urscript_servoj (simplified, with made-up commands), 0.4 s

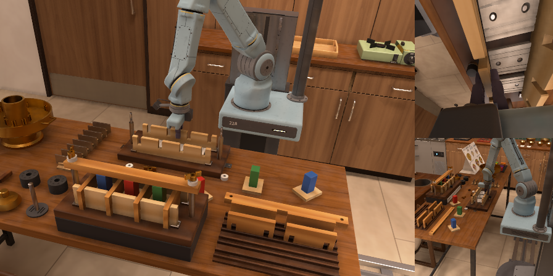R joints 39 34 7 131 -18 18 -115, 378 -207 70, 0 0 -100, 100 0 0, 11. Torso joints 589. Base. Camera 1417 124 704, -84 -19 -51, -24 97 5
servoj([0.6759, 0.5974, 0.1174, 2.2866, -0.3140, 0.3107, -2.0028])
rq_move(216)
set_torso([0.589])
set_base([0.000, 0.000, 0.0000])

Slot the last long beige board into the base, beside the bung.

rq_move(163)
set_base([0.000, 0.000, 0.0001])
